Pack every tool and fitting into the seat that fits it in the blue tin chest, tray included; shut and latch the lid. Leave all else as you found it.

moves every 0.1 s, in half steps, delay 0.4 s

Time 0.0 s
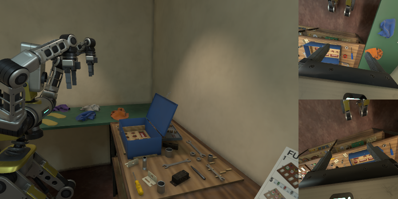C513 R402534465500600500479500598110e373514408 L399528552500600500479500598110e338507569

hold
R500496500 L500496500
R500482500e500482500 L500482500e500482500
R500466500e500464500 L500466500e500464500
R500454500e501456502 L500454500e502456499
R500450500e500456504 L500450500e502456495
R500450500e497456504 L500450500e499454489
R500458500e500458500 L500456500e499458498
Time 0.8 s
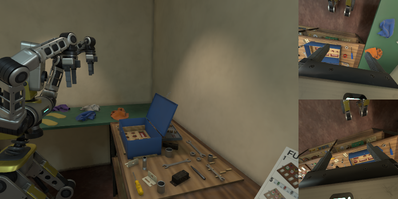C513 R402531465500600500479500598110e373513408 L399525552500600500479500598110e338506569

R500460500e502460499 L500460500e499460503
R500462500e501460497 L500464500e501462506
R500472500e499462494 L500472500e496462509
L500488500e497478506
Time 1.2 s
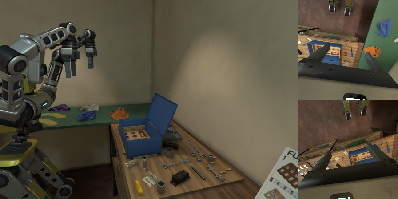C513 R402521465500600500479500598110e373503409 L398514552500600500479500598110e338496567

hold
hold
hold
hold
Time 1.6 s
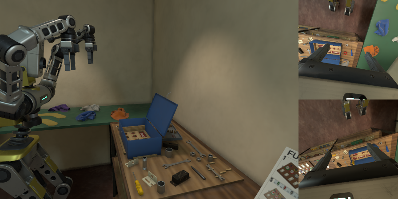C513 R402514465500600500479500598110e373493408 L398507552500600500479500598110e338486569

B500500499
B504500493
B512500482
B520499468
L506502499 B528499455
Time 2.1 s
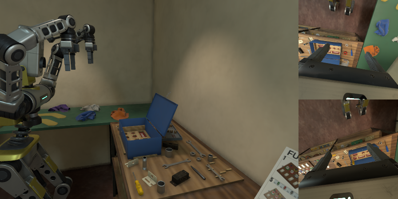C513 R402514465500600500479500598110e373493408 L399507552500600500479500598110e338487569

R503500496 B534499445
B539498437
L502500499 B543497432
B545497428
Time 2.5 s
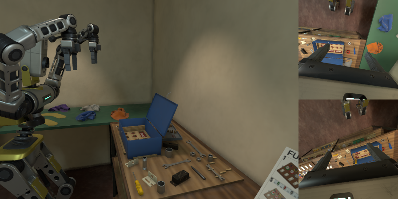C513 R406514460500600500486500599110e374493406 L409507547500600500486500599110e347487569

B545497426
B544497428
B542497432
B538497438
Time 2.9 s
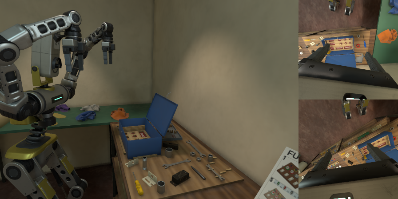C513 R417514445500600500506500600110e374493399 L437507530500600500506500600110e378487564

B533498447
B526499458
B518500470
B510500483
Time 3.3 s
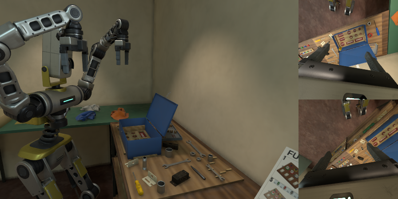C513 R424514427500600500527500596110e373493392 L462507506500600500528500596110e413487551

R497500504 L497498504
B500500505
B500500513
B500500519
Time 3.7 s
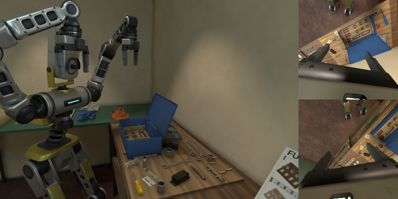C513 R427514417500600500539500592110e371493387 L474507490500600500539500592110e432487540

B500500526
R501500502 L499500503 B500500533
R501498502 B501500539
B501500545
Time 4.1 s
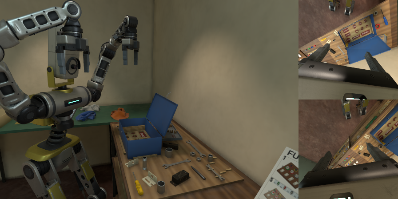C513 R429514419500600500536500593110e374493387 L473507494500600500536500593110e432487541

B500500551
B500500556
L498500501 B500500561
R501500502 B500500566
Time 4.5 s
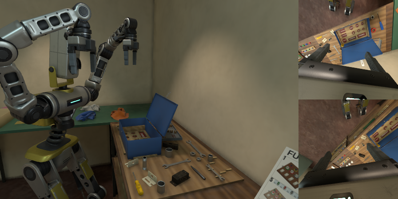C513 R436514426500600500525500597110e386493388 L472507506500600500525500597110e425487548

B500500570
B500500574
R500500500 B500500577
B500500579
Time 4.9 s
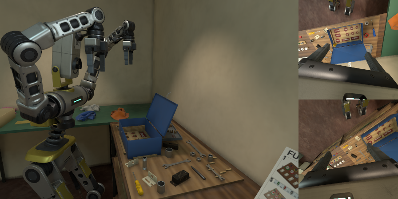C513 R446514439500600500506500600110e403493392 L466507524500600500506500600110e412487556

B500500580
L498500501 B500500582
B500500583
B500500583
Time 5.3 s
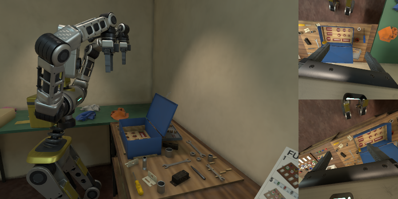C513 R454514455500600500486500599110e419493399 L455507542500600500486500599110e398487562

B500500582
B500500581
B500500579
B500500576
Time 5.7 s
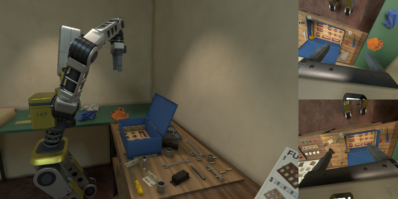C513 R458514476500600500461500592110e439493413 L438507561500600500461500592110e378487566

B500500574
B500500570
B500500566
B500500562
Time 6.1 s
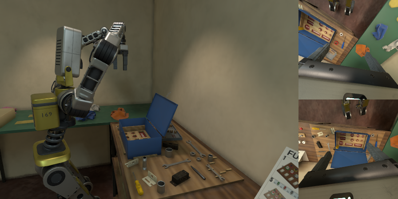C513 R457514497500600500440500580110e454493431 L417507574500600500440500580110e357487564

L502500499 B500500557
B500500551
B500500545
B500500540
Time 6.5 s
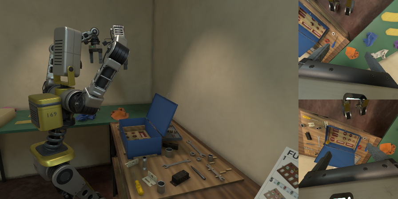C513 R453514515500600500424500565110e463493450 L397507581500600500424500565110e340487559

B500500533
B500500526
R502500499 B500500520
L503500501 B500500513
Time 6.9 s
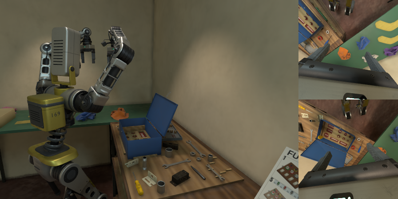C513 R447514526500600500415500553110e468493465 L382507584500600500415500553110e328487553

R501500497 B500500506
hold
hold
hold
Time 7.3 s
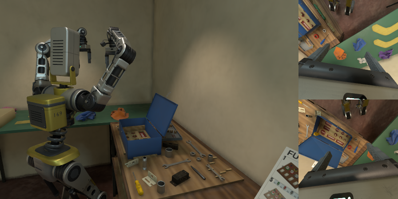C513 R443514532500600500411500546110e469493474 L374507584500600500411500546110e322487548

hold
R512526496500500500460
R524554494500500500460
R536576492500500500460e545532474
R542588489500502500484e548540468
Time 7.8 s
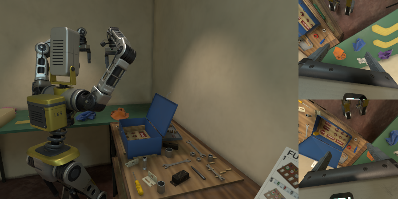C513 R443514532500600500411500546110e469493474 L374507584500600500411500546110e322487548

R541588487504510503500e554552469
R539580488506522503500e555558471
R538570487509530504500e550560467
R538564482511534503500e547568461
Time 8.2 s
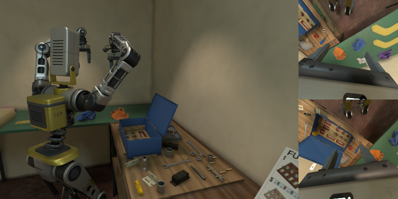C513 R448524531500600500411500546069e476498470 L374507584500600500411500546110e322487548

R541560476510534506500
R545554469510534506500
R548548463510536506500e530584446
R550540458509536509500e526594446
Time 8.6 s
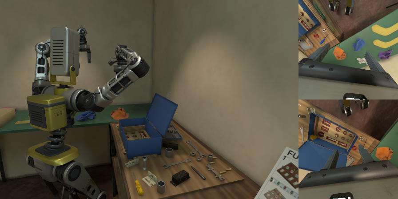C513 R457542528498600505419496558062e487510463 L374507584500600500411500546110e322487548

R552532452507534510500e515592447
R553526450509534509500e505592450
R551520446509534509500
R548514445507534510500
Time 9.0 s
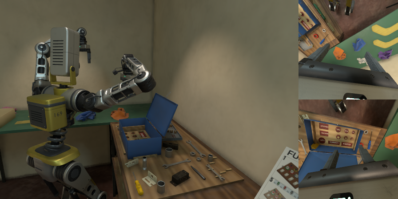C513 R467554521496599514438487577062e495527452 L374507584500600500411500546110e322487548

R539508454505526509500
R530504466504520507500
R526502473504518507500e488528477
R527502470504518507500e481518469 Le500500500
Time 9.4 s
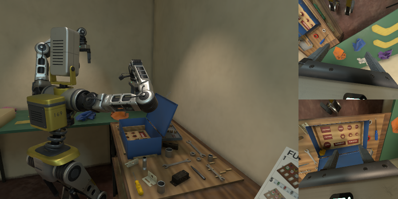C513 R478561510493597522462477589062e497548440 L374507584500600500411500546110e322487548

R537504458505522509500e473518453
R544506447507530512500e464518449
R551506442507534514500e459516449
R551506442507532514500e461516453
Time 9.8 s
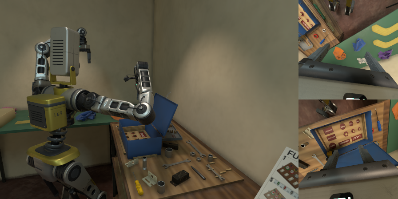C513 R486562501491595528482470594062e493560432 L374507584500600500411500546110e322486548

R551508442507532517500e460506455
R551506442507532517500e459496456
R551506443507532517500e462488462
R550510444505532518500e463480465
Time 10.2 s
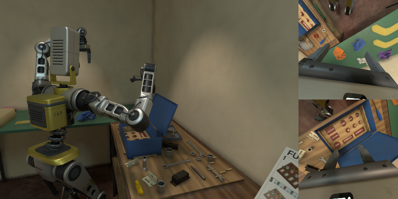C513 R495563491489593535503466594062e486563423 L374507584500600500411500546110e322486548

R551516446505532518500e465474469
R553522450505532518500e467470472
R553534459506530520500e476470481
R549546469506530520500e483472489
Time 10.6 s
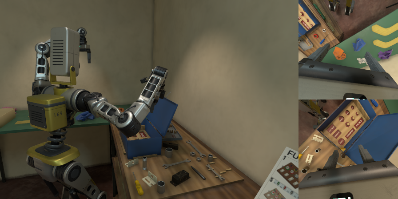C513 R506565478486589543530463588062e478563413 L374507584500600500411500546110e322487548

R543558484504530520500e493486495
R536566499505530522500
R526570515505530522500
R519570524505528522500
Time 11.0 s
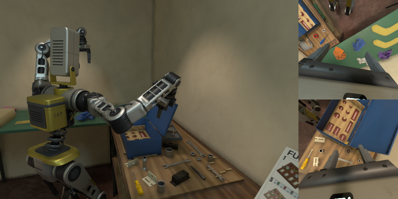C513 R518570467484585550555466576062e471556408 L374507584500600500411500546110e322487548

R513570529505528522500
R512570532504528525500
R510572531504528525500
R509572529504526525500
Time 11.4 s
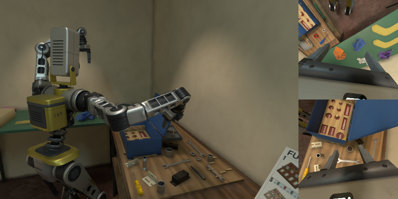C513 R526586467482580558578476557062e471556408 L374507584500600500411500546110e322487548

R507566521502522521500
R505558513501516515500e509514509
R503536505502508508500
hold
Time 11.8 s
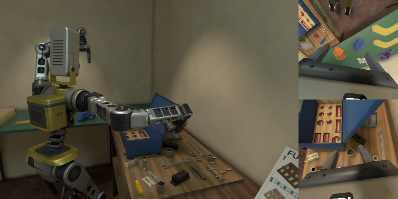C513 R528600473480574564591489541062e473557409 L374507584500600500411500546110e322487548

hold
hold
R500518500
R500538500
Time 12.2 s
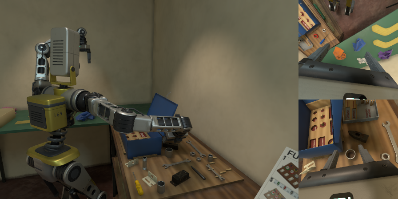C513 R530612476479570568596500529062e476560412 L374507584500600500411500546110e322487548

R501550502
R500556500
R500554500
R500546500
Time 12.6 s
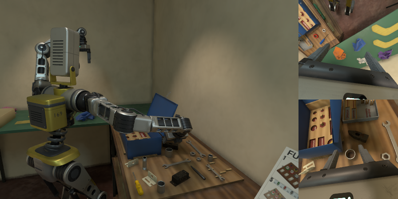C513 R530613476479571568596500530062e476560412 L374507584500600500411500546110e322487548

R500536500
R500524500
R498512501
hold
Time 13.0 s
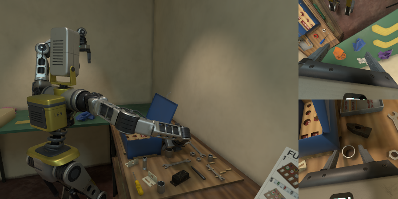C513 R530625476479570568596500530062e478561414 L374507584500600500411500546110e322487548

hold
hold
R502500499500502500460
R500500500500500500460
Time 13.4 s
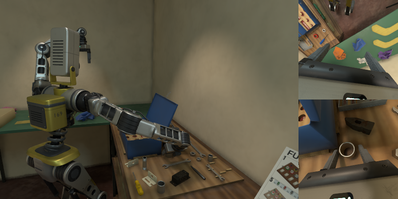C513 R530631476479570568595500530062e480562415 L374507584500600500411500546110e322487548

R500500500500500500460
R500500500500500500490
R499486498500498500490
R498462496499494498490e491498491
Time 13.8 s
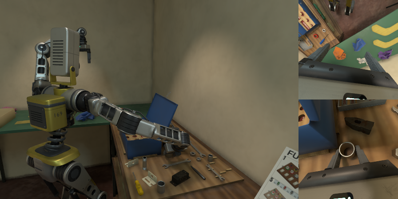C513 R530631476479570568596500529041e480562415 L374507584500600500411500546110e322487548

R494436489497488499500
R488418477496482497500
R483410464496478497500
R479410457497476499500
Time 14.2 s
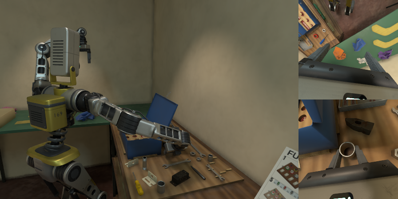C513 R529629476479571567595500530041e479562415 L374507584500600500411500546110e322487548

R470414460497476499500
R456416473497476499500e480490483
R442428497497474499500e481496485
R428448527497474499500
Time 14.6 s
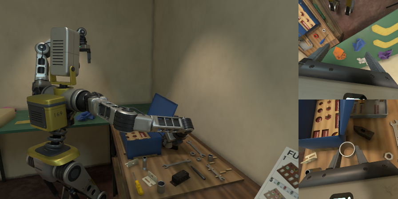C513 R527610470471573562590499543041e476559412 L374507584500600500411500546110e322487548

R421470551498474501500
R420484563499474503500
R426492569501476502500
R426496571501476502500e517504511
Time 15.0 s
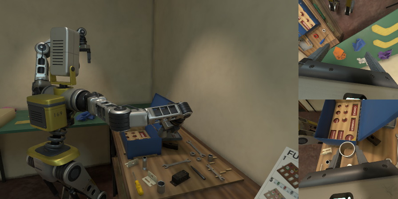C513 R516594467462575553580499559041e472556408 L374507584500600500411500546110e322487548

R425500572501476502500e525506518
R426500573501476502500e531502524
R427504572501474502500e539498531
R429510571502474504500e543500538
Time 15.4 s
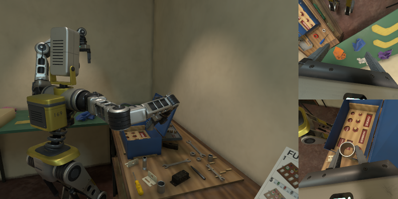C513 R499591480452576544568500574041e471555408 L374507584500600500411500546110e322487548

R432522568503476505500
R436540563503476505500
R444560552502476504500
R458578540502478504500
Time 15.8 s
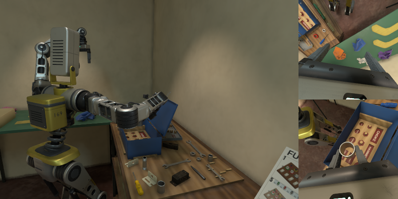C513 R483592496444575534552501585041e478555413 L374507584500600500411500546110e322487548

R471588527503478505500
R484596513503478505500
R493588504504484503500
R498572501
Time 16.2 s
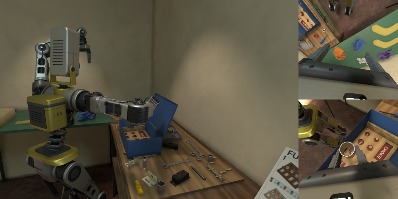C513 R469604509435573522534501594041e490555427 L374507584500600500411500546110e322487548

R499546498
R502520499
hold
hold
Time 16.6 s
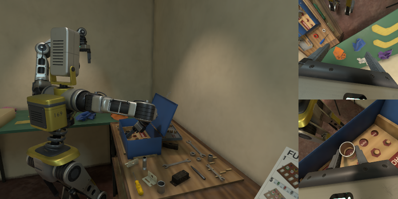C513 R466622511431571516522500597041e495557435 L374507584500600500411500546110e322487548

hold
R498500501
R498502501
R498508501
R500512500
R500516500
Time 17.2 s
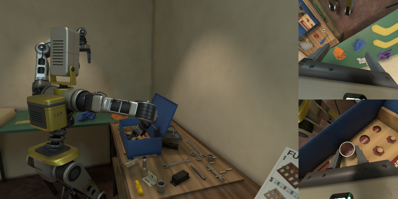C513 R466626511431571516523500597041e496557437 L374507584500600500411500546110e322487548

R500518500
R502512499
hold
hold
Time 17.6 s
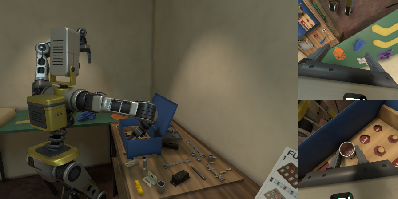C513 R466628511431571516522500597041e496558438 L374507584500600500411500546110e322487548

hold
R500504500499500498510
R500504500499500498507
hold
hold
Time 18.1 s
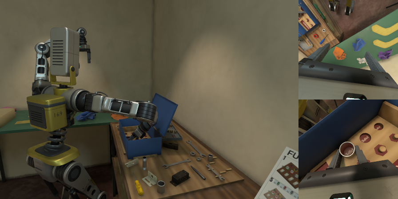C513 R466630511431571516523500597041e496558439 L374507584500600500411500546110e322487548

R499488498
R501462497497504499500
R505436497494512497500
R508422494486522491500
